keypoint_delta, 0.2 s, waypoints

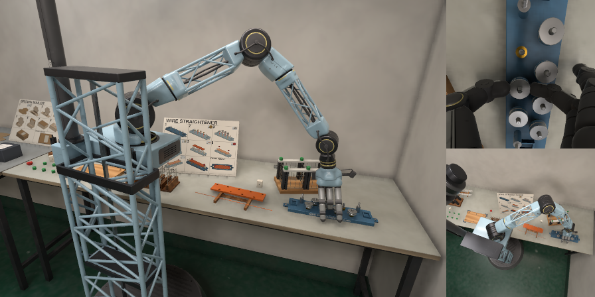R 462 622 977, 17 98 -5, -29 0 -96, 29, tips 0 -28 157, 30 94 176, 0 23 160, -30 96 176. Base. Camera 653, 1 36 93, 100 -2 0

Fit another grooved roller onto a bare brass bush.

R500500500498500496501500504t500500500i500501499m500500500r500500500 B500500500
